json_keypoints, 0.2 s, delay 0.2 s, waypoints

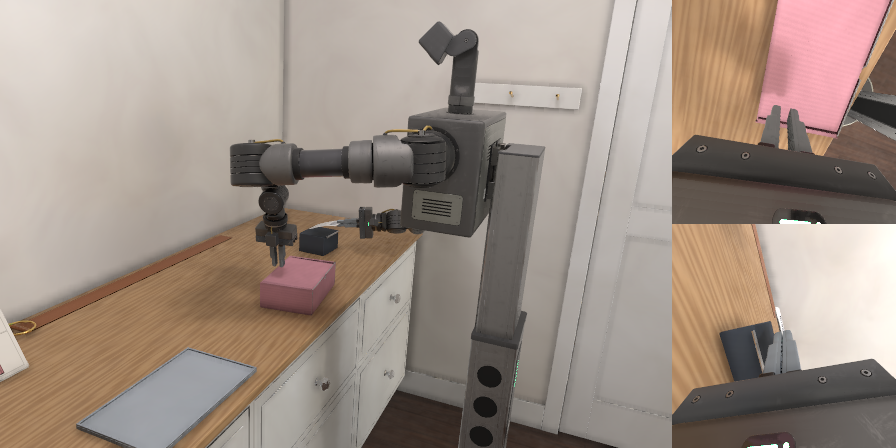R 528 -390 133, 96 28 -10, 11 0 99, 0. L 516 90 137, 4 -21 -98, -99 -16 0, 12. Base. Camera -240 1421 708, 38 -88 -28, -91 -41 4
{"right": {"points": [413.7, -423.0, 145.8, 527.2, -389.8, 123.4, 529.4, -389.8, 143.6]}, "left": {"points": [511.6, 115.4, 254.4, 500.5, 88.0, 137.0, 531.6, 93.0, 137.1]}, "base": [0.0, 0.0, 0.000]}

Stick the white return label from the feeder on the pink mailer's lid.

{"right": {"points": [395.7, -340.6, 146.6, 507.9, -302.3, 124.9, 509.9, -302.4, 145.2]}, "left": {"points": [512.5, 115.9, 253.4, 501.2, 88.5, 136.1, 532.3, 93.5, 136.1]}, "base": [0.3, 0.0, 0.000]}
